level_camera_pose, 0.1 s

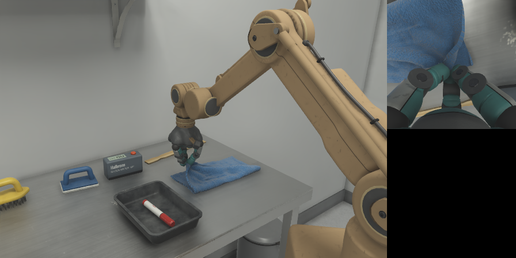R -19 493 1011, 0 100 0, -99 0 15, 1, tips 0 -14 120, 9 5 119, -7 4 118. Camera 568, 1 36 93, 100 -1 0
R495623503500600500401500515001t500500500i500500500m500500500

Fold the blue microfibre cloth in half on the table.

R494623502500600500401500514000t500505497i491495493m507496494
